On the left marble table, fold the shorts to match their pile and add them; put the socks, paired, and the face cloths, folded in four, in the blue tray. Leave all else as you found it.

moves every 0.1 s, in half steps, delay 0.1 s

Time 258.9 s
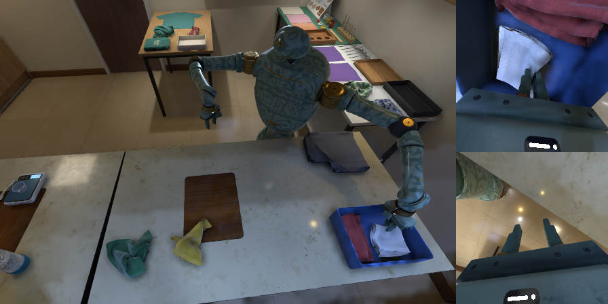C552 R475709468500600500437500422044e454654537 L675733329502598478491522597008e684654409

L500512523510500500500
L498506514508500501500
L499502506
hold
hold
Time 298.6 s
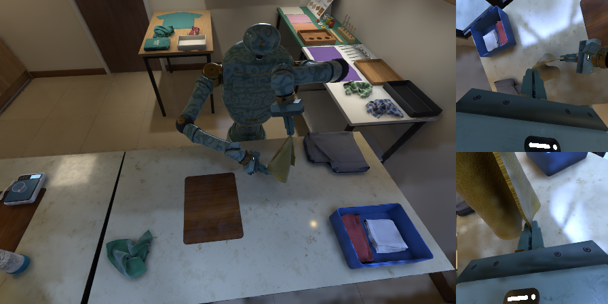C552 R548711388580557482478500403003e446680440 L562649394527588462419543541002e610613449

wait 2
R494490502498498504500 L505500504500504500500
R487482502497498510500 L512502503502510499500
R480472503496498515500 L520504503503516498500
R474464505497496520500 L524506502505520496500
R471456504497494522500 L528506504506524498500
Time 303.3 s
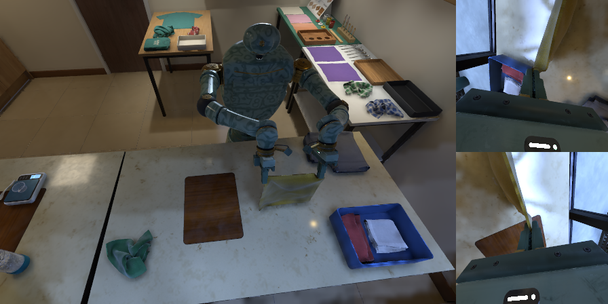C552 R536685360504590457508457410003e478641428 L595685365504590457492543590002e630660444

R495536554503498500500 L495538554503500500500
R495536566 L493536565
R493536570504500499500 L493536570504500499500
R493536570 L494538569504500499500
R492536566506500501500e475498504 L493538565506502501500
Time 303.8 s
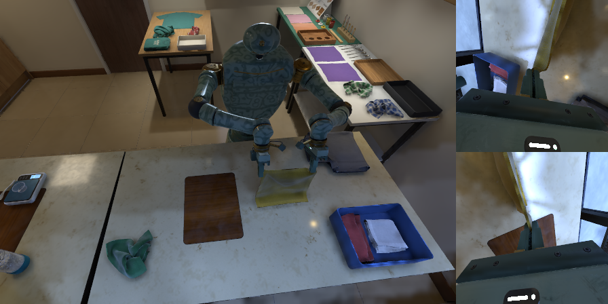C552 R534696377504591459508458409003e467644429 L593696382504591459492541591002e641669452

R493536560508500501500 L495538561508500501500
R493538558508500501500 L496538558508500501500
R495538556506500501500 L495538556507500500500
R495538556506500501500 L493540558507500500500
R495538556508500501500 L495538556508500501500
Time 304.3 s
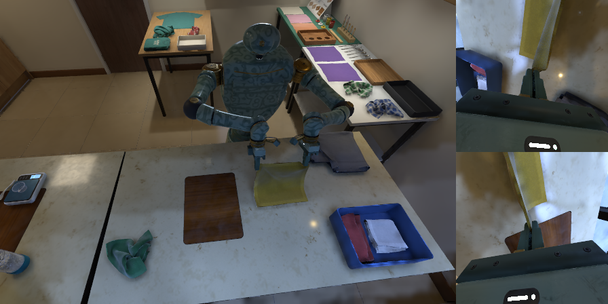C552 R533705391504593463508463407003e463645429 L592705396504593464492536593002e647672456

R495536554508500501500 L495536554
R496530548506500501500 L495530546506500501500e510518517
R495522536504500499500 L495524536506500501500
R496516525 L498516527504500499500
R498510514503498500500 L499508516
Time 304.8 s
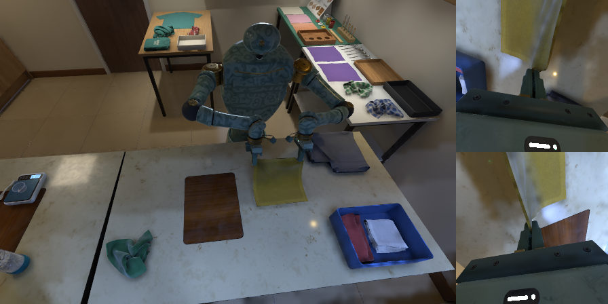C552 R532714403503595468508468405003e460648430 L591714409503595469491532594002e651676462

L501502504
R500498503501500502500
R501498502
hold
hold
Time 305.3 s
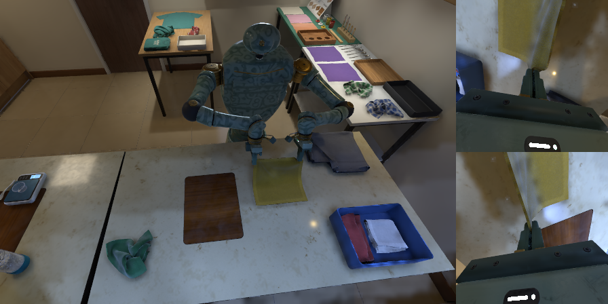C552 R532714404503595469508469405003e461648429 L591714409503595469491531595002e651676462

hold
B501500500
B504500500
B509500500
B513500500
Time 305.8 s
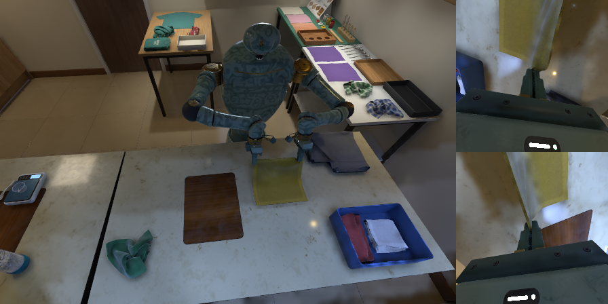C552 R532714403503595469508469405003e461648429 L591714408503595469491531595002e651676461

B517500501
B519500501
B520500500
B521500500
B520500501
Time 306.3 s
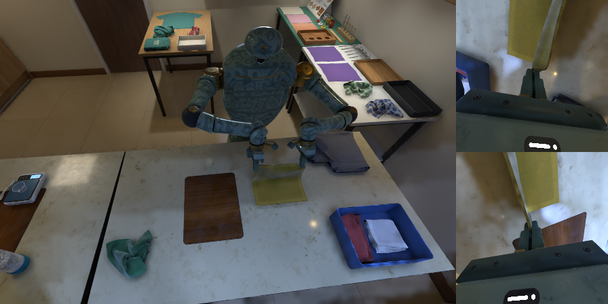C552 R533714392503595469509469405003e462648418 L592714398503595469491531595002e652676450

B519500501
B516500500
B513500500
B509500500
hold
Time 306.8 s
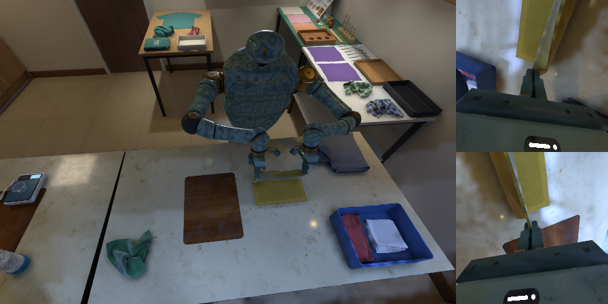C552 R534715384503595469509469405003e463648409 L593714390503595469491531595002e653676442

hold
hold
hold
hold
hold
